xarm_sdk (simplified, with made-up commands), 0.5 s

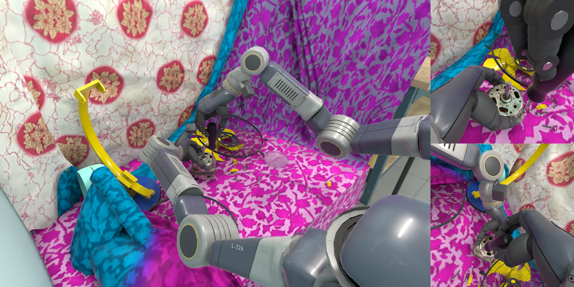R 628 -24 192, 1 -1 -100, 64 77 0, 19, tips 16 31 124, 24 64 125, 6 67 125, -10 43 56, -22 42 51. L 675 -16 61, -28 -58 -76, -90 43 0, 68, tips 15 -6 125, 23 -88 125, 6 -89 126, -11 -43 56, -22 -42 51. Camera 73 441 675, 61 -52 -59, -66 -75 -2
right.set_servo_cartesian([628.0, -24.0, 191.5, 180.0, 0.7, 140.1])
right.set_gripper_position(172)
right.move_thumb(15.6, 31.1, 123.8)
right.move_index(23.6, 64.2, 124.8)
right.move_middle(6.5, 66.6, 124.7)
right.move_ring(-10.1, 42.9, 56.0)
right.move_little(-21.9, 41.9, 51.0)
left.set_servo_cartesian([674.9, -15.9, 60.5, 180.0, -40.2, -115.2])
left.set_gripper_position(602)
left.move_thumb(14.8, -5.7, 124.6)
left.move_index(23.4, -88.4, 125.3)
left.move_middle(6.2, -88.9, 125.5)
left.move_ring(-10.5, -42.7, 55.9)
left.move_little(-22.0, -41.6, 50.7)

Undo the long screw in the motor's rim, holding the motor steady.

right.set_servo_cartesian([614.9, -34.9, 189.7, 176.0, 7.0, 186.9])
right.set_gripper_position(40)
right.move_thumb(15.6, 42.6, 120.8)
right.move_index(22.6, 60.2, 123.8)
right.move_middle(6.3, 58.9, 121.9)
right.move_ring(-10.4, 42.6, 55.9)
right.move_little(-21.4, 41.1, 51.5)
left.set_servo_cartesian([675.1, -15.5, 60.5, 179.9, -40.3, -115.1])
left.set_gripper_position(472)
left.move_thumb(17.1, -48.6, 115.6)
left.move_index(22.6, -68.3, 124.4)
left.move_middle(6.1, -66.0, 120.5)
left.move_ring(-10.8, -42.9, 55.8)
left.move_little(-21.2, -40.8, 51.4)
